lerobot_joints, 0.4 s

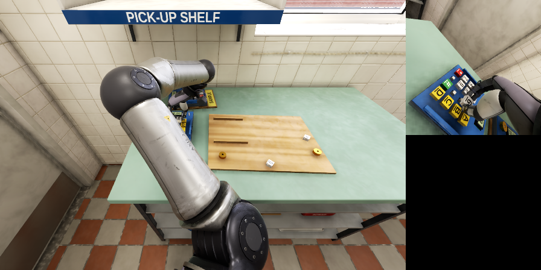R joints 129 12 -81 94 83 -91 -121, 357 -485 76, -1 0 -100, 94 35 -1, 16, tips 13 26 104, 20 54 105, 5 54 105, -9 36 47. Torso joints 583. Base. Head -67 45. Camera 83 -77 459, 28 -65 -70, -92 -39 0
{"j1.pos": 129.4, "j2.pos": 11.8, "j3.pos": -80.7, "j4.pos": 93.9, "j5.pos": 83.2, "j6.pos": -91.1, "j7.pos": -121.1, "grip.pos": 19, "thumb_x.pos": 12.7, "thumb_y.pos": 25.6, "thumb_z.pos": 104.1, "index_x.pos": 19.6, "index_y.pos": 53.9, "index_z.pos": 105.0, "middle_x.pos": 4.7, "middle_y.pos": 53.9, "middle_z.pos": 104.7, "ring_x.pos": -8.8, "ring_y.pos": 35.9, "ring_z.pos": 46.9, "t1.pos": 582.7, "forward.pos": 0.0, "left.pos": 0.0, "turn_left.pos": 0.0, "pan.pos": -66.9, "tilt.pos": 44.6}

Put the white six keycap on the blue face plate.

{"j1.pos": 127.5, "j2.pos": 12.0, "j3.pos": -77.7, "j4.pos": 92.5, "j5.pos": 84.8, "j6.pos": -89.5, "j7.pos": -121.3, "grip.pos": 1, "thumb_x.pos": 12.7, "thumb_y.pos": 35.6, "thumb_z.pos": 101.1, "index_x.pos": 19.0, "index_y.pos": 49.0, "index_z.pos": 103.5, "middle_x.pos": 5.0, "middle_y.pos": 49.8, "middle_z.pos": 103.2, "ring_x.pos": -8.8, "ring_y.pos": 35.5, "ring_z.pos": 47.7, "t1.pos": 582.5, "forward.pos": 0.0, "left.pos": 0.0, "turn_left.pos": 0.0, "pan.pos": -66.9, "tilt.pos": 44.6}
